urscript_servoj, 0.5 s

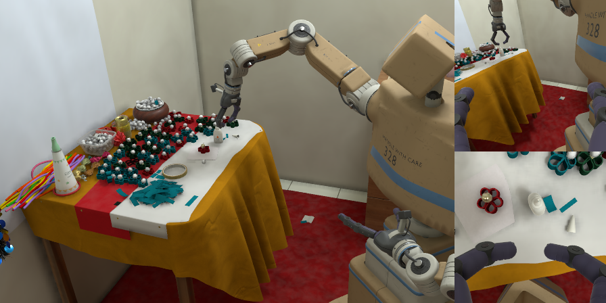R joints -19 128 8 81 -65 24 -109, 393 -630 91, 15 -21 -97, -86 -51 -2, 28, tips 0 -22 130, 0 22 131. L joints 34 49 -19 121 -58 38 140, 304 106 131, -16 -99 -7, -98 16 -13, 126, tips 0 75 146, 0 -74 147. Torso joints 306. Camera 945 878 869, -30 -82 -49, -92 38 -8
servoj([-0.3304, 2.2300, 0.1316, 1.4051, -1.1431, 0.4133, -1.9047]) # right
rq_move(199) # right
set_thumb([0.000, -0.022, 0.130]) # right
set_index([0.000, 0.022, 0.131]) # right
servoj([0.5924, 0.8508, -0.3233, 2.1079, -1.0063, 0.6712, 2.4361]) # left
rq_move(0) # left
set_thumb([0.000, 0.075, 0.146]) # left
set_index([0.000, -0.074, 0.147]) # left
set_torso([0.306])

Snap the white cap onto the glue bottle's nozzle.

servoj([-0.7048, 2.2704, -0.0906, 0.8862, -1.0281, 1.0093, -2.3488]) # right
servoj([0.5920, 0.8510, -0.3226, 2.1095, -1.0061, 0.6702, 2.4373]) # left
